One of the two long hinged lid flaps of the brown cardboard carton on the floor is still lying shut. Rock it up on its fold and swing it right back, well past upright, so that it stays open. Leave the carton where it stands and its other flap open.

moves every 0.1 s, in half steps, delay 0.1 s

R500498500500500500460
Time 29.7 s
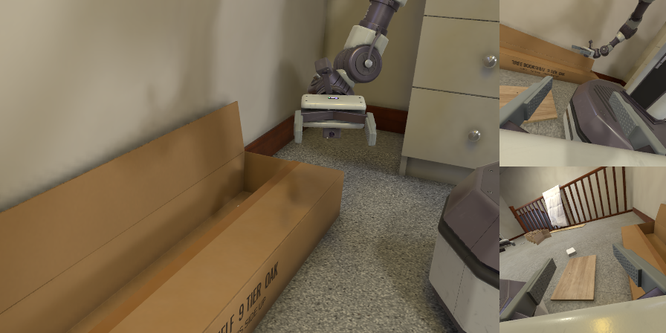C522 R537567448489507401401504511104e576499524 L643565361431507572571484569104e719498339

R492496503504500500460
R477490510510502495460
R455482517520504493460 L502498501
R437476525528506487460
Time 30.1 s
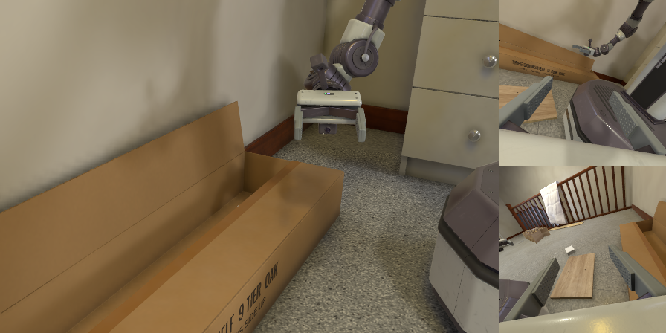C522 R534566449488512401401506512084e574496525 L643565361431507572571484569104e719498339

R440476524526506488460
R458482516518506492460
R472488511512504496460
R476490508510502495460
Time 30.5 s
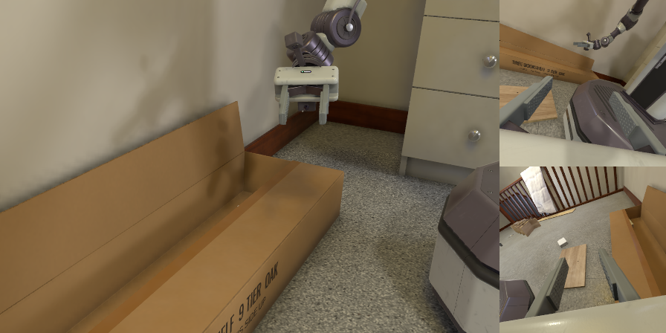C522 R523562453486528405402510517048e566483528 L643565361431507572571484569104e719498339

R476494508510502495462e493476506
R473496505512504496500e525500514
R474488512512504496500e550512521
R460476521518504492500e532500516
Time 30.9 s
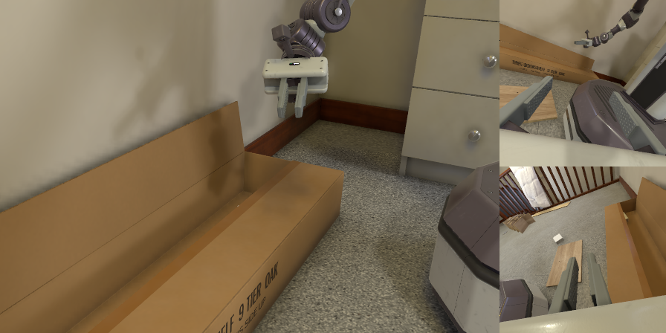C522 R518562454485536408403512520012e565479530 L643565361431507572571484569104e719498339

R442470529528504487500e502486507
R428470533535506486500e479478499
R425470536535508486500e465478491
R425470536535508486500e451474484
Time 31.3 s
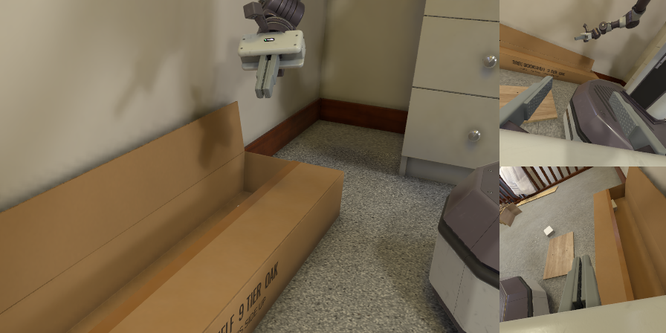C522 R505556460485554417405515527002e568478531 L643565361431507572571484569104e719498339

R427468535535508486500e440472477
R427466535536506484500e434468466
R427468535534508483500e424464458
R432470532531508486500e421462455
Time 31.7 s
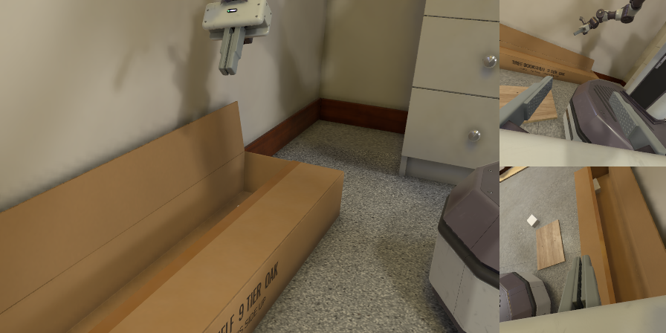C522 R490550467488574434408517536002e557472527 L643565361431507572571484569104e719498339

R439472531530506488500e429464450
R452476525525504490500e444474451
R466482517517504494500e455482462
R482490508510502497500e474490477
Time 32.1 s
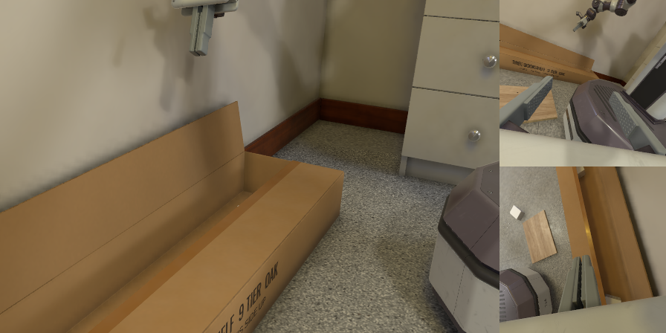C522 R479545473492585449411518542002e543466518 L643565361431507572571484569104e719498339

R494496504
hold
hold
hold
hold
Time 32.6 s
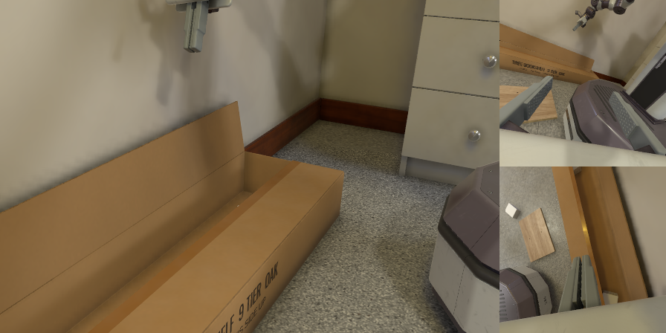C522 R477544474493587451412517543002e540465515 L643565361431507572571484569104e719498339

hold
R502496501
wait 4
R502500501
R502504501e497506497 Le505502498
R502508501e498512499
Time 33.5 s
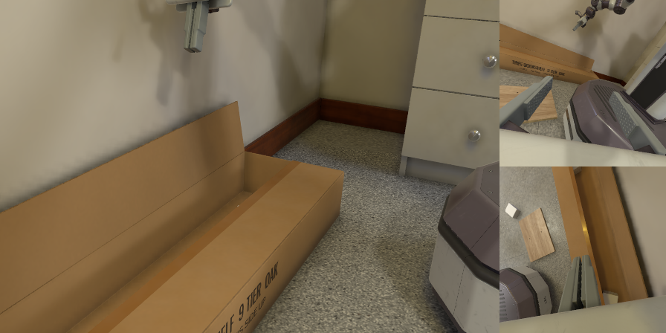C522 R478544474493587451412517543002e540465516 L643565361431507572571484569104e719498339

R500510500e499514497 L500498500e510504495
R502514501e499516497 Le511502493
R502518501e499520497 Le513504494
R502520501e499522497 L502498501e514504492
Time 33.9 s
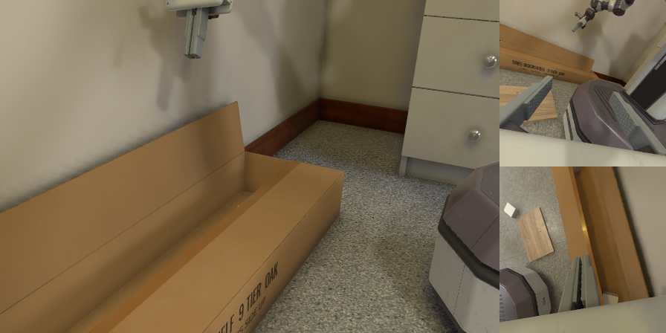C522 R478547474493587451412517543002e540467516 L643565361431507572571484569104e721499338

R500522500e499526497 Le515506493
R502526501e498528499 L502498501e518508492
R502528501e498532499 Le518510492
R502532501e498534499 Le518510492
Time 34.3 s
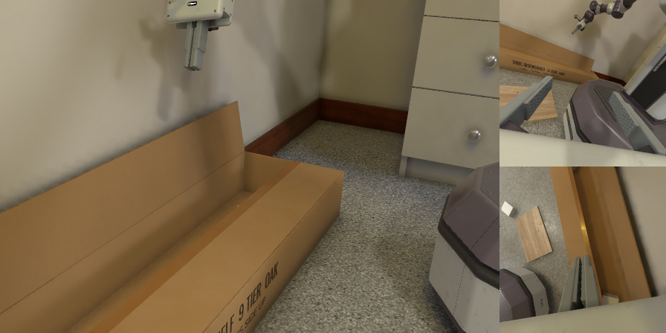C522 R478554474493587451412517543002e540474516 L643565361431507572571484569104e725500336

R500534500e499536497 Le519512494
R502536501e499538497 Le519514494
R500538500e499540497 Le519514494
R502540501e498542499 Le519514494
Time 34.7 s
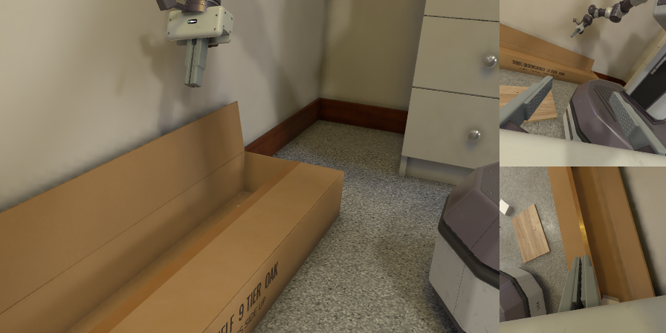C522 R478560474493587451412517543002e540480515 L643565361431507572571484569104e728502335

R502542501e499542497 Le521516495
R502542501e499542497 Le520516497
R500544500e497542497 Le518516496
R500546500e497544497 L500496500e518518498
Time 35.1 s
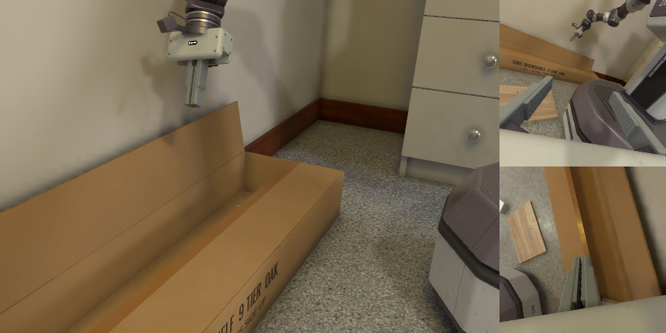C522 R478569474493587451412517543002e540488515 L643565361431507572571484569104e732505335

R500542500e499542497 Le518518498
R502536501e498540499 Le517518500
R502534501500500500500e498536499 Le515518499
R500536500e498538499 Le515518499
